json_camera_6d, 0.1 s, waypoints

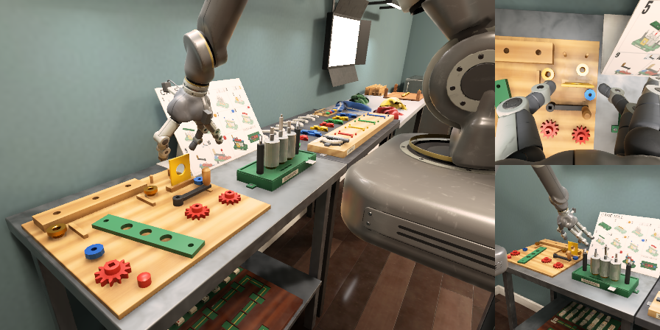R -185 -46 804, -34 75 57, 61 -29 74, 79, tips 0 -52 176, 30 123 159, 0 50 178, -30 124 157. Base. Camera 384, 0 -93 -37
{"arm": {"position": [-0.185, -0.046, 0.804], "rotation": [-0.722, -0.593, 0.356, 0.605, -0.292, 0.741], "gripper": 0.079, "thumb": [0.000, -0.052, 0.176], "index": [0.030, 0.123, 0.159], "middle": [0.000, 0.050, 0.178], "ring": [-0.030, 0.124, 0.157]}, "base": [0.000, 0.000, 0.000]}

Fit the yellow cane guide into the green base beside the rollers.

{"arm": {"position": [-0.185, -0.043, 0.805], "rotation": [-0.722, -0.593, 0.356, 0.605, -0.292, 0.740], "gripper": 0.079, "thumb": [0.000, -0.053, 0.176], "index": [0.030, 0.125, 0.157], "middle": [0.000, 0.050, 0.178], "ring": [-0.030, 0.124, 0.158]}, "base": [0.000, 0.000, 0.000]}
